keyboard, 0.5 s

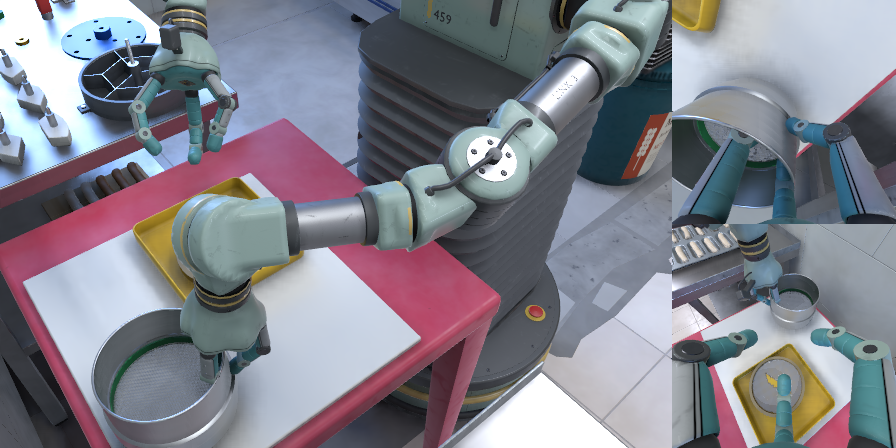R -196 507 629, 5 61 -79, -89 39 25, 68, tips 0 -41 143, 37 21 143, -37 21 143. L -142 672 405, -12 99 -1, 97 12 19, 0, tips 0 10 144, 5 -2 145, -5 -1 145. Base. Camera 1457, 0 72 70, 100 0 0

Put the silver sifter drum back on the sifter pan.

R> d1 w1 x1 index -1 0 0 L> a2 f1 s1 z11 thumb 0 29 12 index 34 -19 22 middle -34 -19 22
